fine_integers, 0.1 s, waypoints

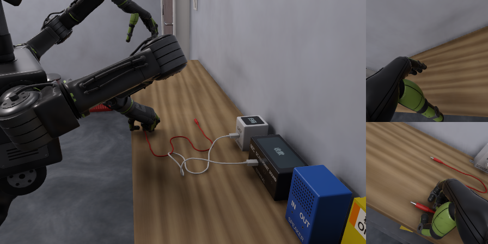R 410 63 5, 10 30 -95, 96 -29 1, 16, tips 17 25 107, 17 68 107, 6 44 74, -10 40 66, -21 39 59. L 516 271 287, 0 0 -100, -100 0 0, 96, tips 15 12 123, 21 -106 124, 4 -106 125, -13 -107 122, -28 -104 102. Base. Camera 11 -864 512, 47 77 -43, 85 -52 0
40959,6255,505,-23529,-17458,-3921,1581,1727,2520,10682,1712,6837,10725,622,4364,7393,-994,4043,6563,-2104,3942,5916,51626,27078,28656,22195,-22190,-14,9600,1510,1201,12308,2108,-10565,12424,400,-10618,12530,-1251,-10691,12153,-2811,-10437,10222,0,0,0

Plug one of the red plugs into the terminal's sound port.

40979,6235,-488,-23610,-17384,-3905,1684,1740,2536,10682,1690,6812,10712,623,4322,7371,-998,4047,6581,-2145,3948,5833,51615,27039,28712,22204,-22201,-11,9600,1510,1201,12308,2108,-10565,12424,400,-10618,12530,-1251,-10691,12154,-2811,-10437,10222,61,-9,6
